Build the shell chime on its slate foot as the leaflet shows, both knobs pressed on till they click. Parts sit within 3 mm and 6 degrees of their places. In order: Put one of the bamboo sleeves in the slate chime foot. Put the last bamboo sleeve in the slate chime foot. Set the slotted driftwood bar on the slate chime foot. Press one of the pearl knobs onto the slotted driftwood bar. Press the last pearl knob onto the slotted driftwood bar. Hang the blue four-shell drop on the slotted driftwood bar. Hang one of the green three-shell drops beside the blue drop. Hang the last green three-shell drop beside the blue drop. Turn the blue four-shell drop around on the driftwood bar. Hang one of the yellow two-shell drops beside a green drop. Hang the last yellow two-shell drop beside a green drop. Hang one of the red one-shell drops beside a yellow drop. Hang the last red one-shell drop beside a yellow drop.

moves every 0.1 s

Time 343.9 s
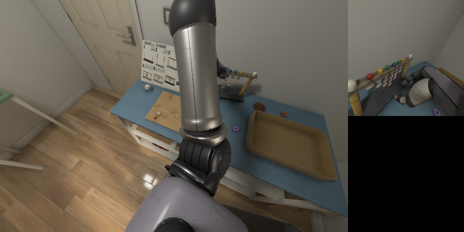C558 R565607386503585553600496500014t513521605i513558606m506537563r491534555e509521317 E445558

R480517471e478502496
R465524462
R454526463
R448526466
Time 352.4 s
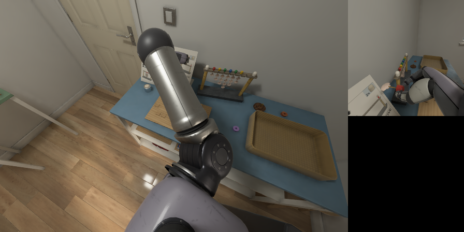C558 R520595409534566567590497457005t514526605i513550606m506537558r491535551e490536323 E445558

R528483503e513491501
R511493500500500500500e505497500
hold
hold
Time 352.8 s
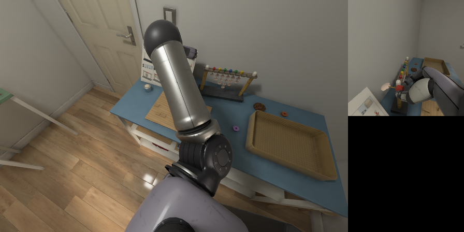C558 R528591410534567566590496457005t514526605i513550606m506537558r491535551e494534323 E445558

R500499499
hold
R502498499
R513492500499500500500
R535483501497499501500t499507498e518489501
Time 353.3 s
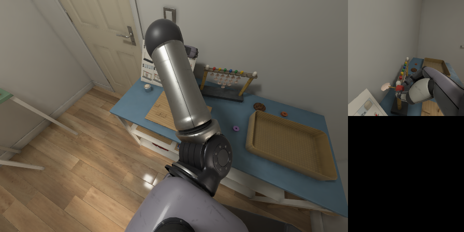C558 R530590411534567566590496457005t514526605i513550606m506537558r491535551e495533323 E445558

R563474500493499502500e531483500
R591470494490498503500e545478499
R614474484486497504500e558478497
R627485472483496505500e567480494
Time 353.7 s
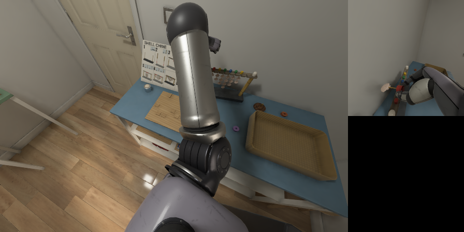C558 R560582408530576558592495460005t512526605i513550606m506537558r491535551e508527322 E445558

R630500459481494506500e570487492
R621516449480493507500e569494491
R605530445480492507500e563500490
R583536447482492506500e553505492
